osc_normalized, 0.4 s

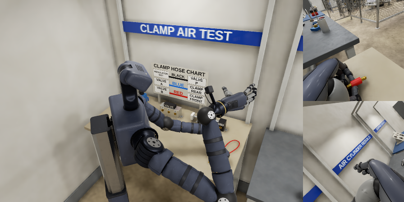R 500 -156 648, 59 81 -3, 79 -57 20, 96, tips 15 -12 123, 21 106 124, 4 106 125, -13 107 122, -28 104 102. L 548 -27 -1, -33 -24 -91, -54 84 -3, 2, tips 19 -32 106, 19 -55 108, 6 -44 72, -10 -40 63, -21 -39 56. Base. Camera -38 -874 1150, 17 82 -54, 96 -26 -8

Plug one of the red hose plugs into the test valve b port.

[0.000, 0.000, 0.000, 0.000, 0.000, 0.000, -1.00, 0.000, 0.000, 0.000, 0.000, 0.000, 0.000, 0.000, 0.000, 0.000, 0.000, 0.000, 0.000, 0.000, 0.000, 0.000, -0.004, 0.001, 0.158, 0.000, 0.000, 0.000, 1.00, 0.002, 0.038, 0.020, -0.006, -0.021, 0.018, 0.000, -0.004, -0.025, 0.001, -0.002, -0.027, -0.003, 0.000, -0.015, 0.000, 0.000, 0.000]
